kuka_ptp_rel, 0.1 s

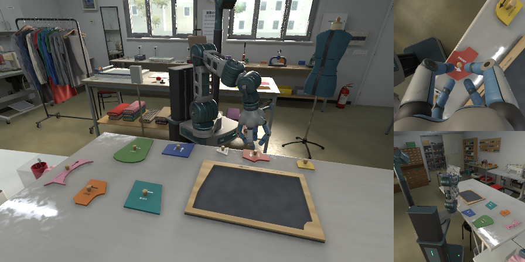R joints 58 -47 -11 123 -26 62 77, 432 -115 78, 10 19 -98, 42 -90 -13, 38, tips 0 -28 157, 29 0 157, 0 28 158, -28 0 158. Torso joints 579. Base. Camera 843 -822 516, -66 60 -45, 67 74 1

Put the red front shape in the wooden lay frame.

PTP_REL {A1 -0.57, A2 -0.35, A3 0.36, A4 0.88, A5 1.22, A6 -1.25, A7 -0.42}
GRIP(36.3)
SET_thumb({thumb_x 0.0, thumb_y 2.6, thumb_z 0.0})
SET_index({index_x -2.7, index_y 0.0, index_z 0.6})
SET_middle({middle_x 0.0, middle_y -2.7, middle_z 0.6})
SET_ring({ring_x 2.9, ring_y 0.0, ring_z 0.7})
